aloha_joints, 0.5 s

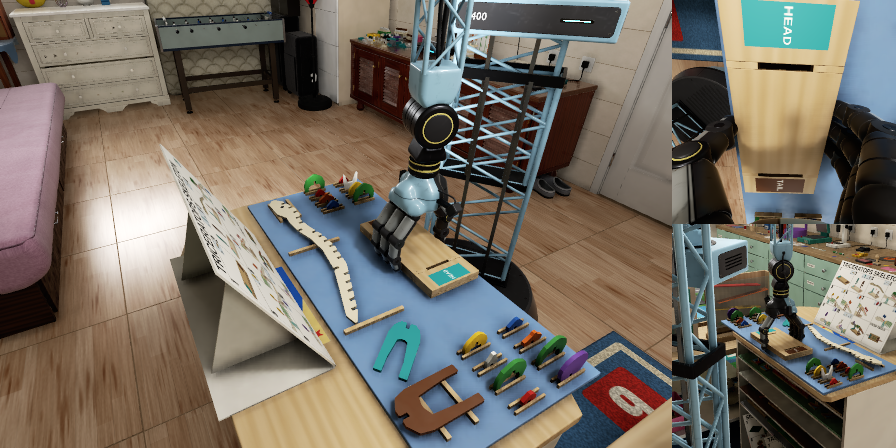R joints 6 63 0 118 48 0 -19, 561 -45 820, 0 0 -100, 82 -57 0, 114, tips 0 -71 176, 30 66 178, 0 66 178, -30 66 179. Torso joints 727. Base. Camera 1263 129 1348, -74 -38 -56, -46 89 -1
[0.098, 1.093, 0.008, 2.055, 0.843, -0.008, -0.334, 0.75, 0.000, -0.071, 0.176, 0.030, 0.066, 0.178, 0.000, 0.066, 0.178, -0.030, 0.066, 0.179, 0.727, 0.000, 0.000, 0.000]

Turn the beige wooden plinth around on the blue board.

[0.100, 1.102, 0.011, 2.050, 0.846, -0.013, -0.329, 0.77, 0.000, -0.073, 0.176, 0.030, 0.068, 0.178, 0.000, 0.068, 0.178, -0.030, 0.069, 0.179, 0.727, 0.000, 0.000, 0.000]
